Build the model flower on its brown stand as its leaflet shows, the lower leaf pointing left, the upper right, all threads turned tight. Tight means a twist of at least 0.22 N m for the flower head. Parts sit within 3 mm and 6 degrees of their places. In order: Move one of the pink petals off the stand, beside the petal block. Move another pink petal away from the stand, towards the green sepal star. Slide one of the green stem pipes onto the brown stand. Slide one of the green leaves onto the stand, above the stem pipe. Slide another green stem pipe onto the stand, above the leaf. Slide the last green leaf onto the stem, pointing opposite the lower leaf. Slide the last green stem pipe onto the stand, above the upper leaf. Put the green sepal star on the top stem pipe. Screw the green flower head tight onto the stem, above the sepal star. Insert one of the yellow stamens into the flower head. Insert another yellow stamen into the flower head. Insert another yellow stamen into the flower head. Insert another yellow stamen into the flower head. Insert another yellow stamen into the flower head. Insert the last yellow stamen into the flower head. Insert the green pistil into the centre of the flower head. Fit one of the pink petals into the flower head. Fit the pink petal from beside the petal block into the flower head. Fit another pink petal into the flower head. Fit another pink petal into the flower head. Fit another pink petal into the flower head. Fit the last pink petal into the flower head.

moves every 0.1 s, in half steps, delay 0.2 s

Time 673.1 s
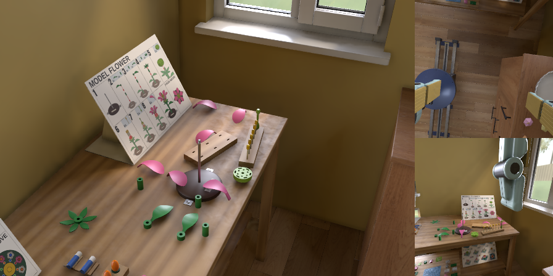C534 R659638493500600500539500592176e671472408

hold
B503500500
B509500500
B519500500
B529500501
B539500501
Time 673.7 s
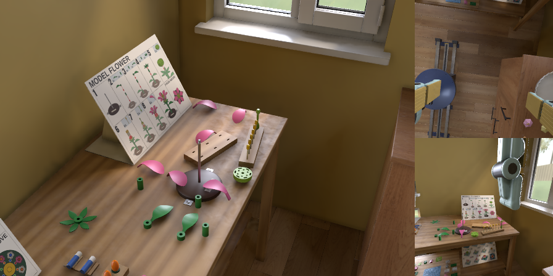C534 R656638494500600500539500592176e668472409

B547501501
B553501500
B559500501
B564500501
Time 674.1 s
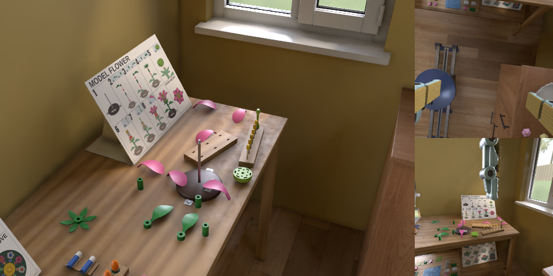C534 R638637501500600500539500592176e651472416

B567500501
B569500501
B569501501
B568501501
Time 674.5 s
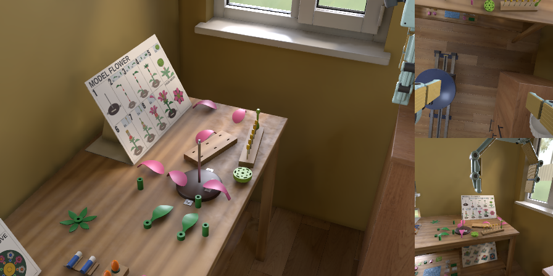C534 R613638512500600500538500592176e625472426

B565500501
B560499501
B555500501
B548500501
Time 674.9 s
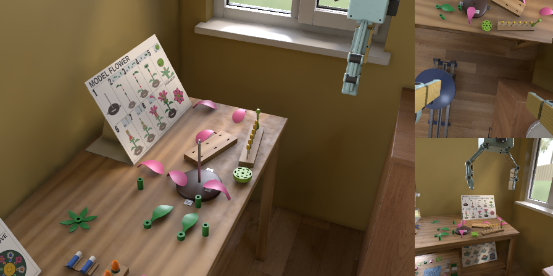C534 R587638522500600500538500592176e600472437

B541500501
B532500501
B523500500
B513500500
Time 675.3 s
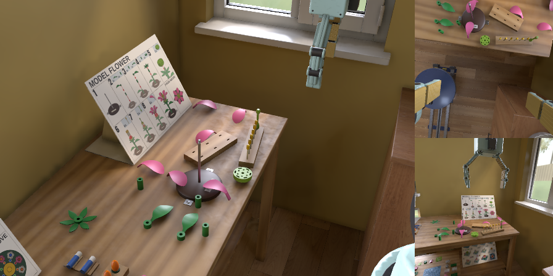C534 R571638528500600500538500593176e584472443

hold
hold
hold
hold
